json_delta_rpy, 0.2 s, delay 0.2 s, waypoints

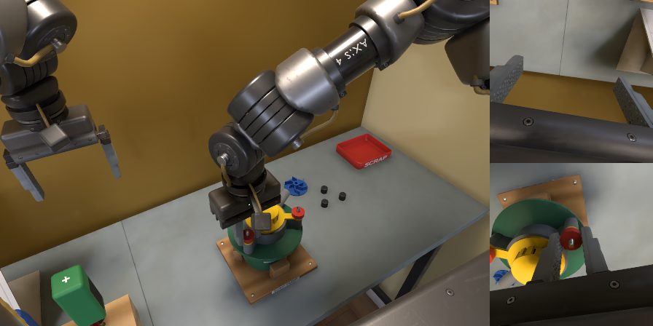R 401 99 960, 0 0 -100, -9 100 0, 25. L 532 343 1087, 0 0 -100, 0 100 0, 110. Camera 70 231 1432, 71 -29 -65, -41 -91 -4

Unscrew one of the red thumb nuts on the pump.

{"right": {"position": {"x": 0.1, "y": -0.1, "z": -0.7}, "rotation": {"roll": -0.1, "pitch": -0.1, "yaw": -36.5}, "grip": 0.28}, "left": {"position": {"x": -0.2, "y": 0.0, "z": 0.2}}}
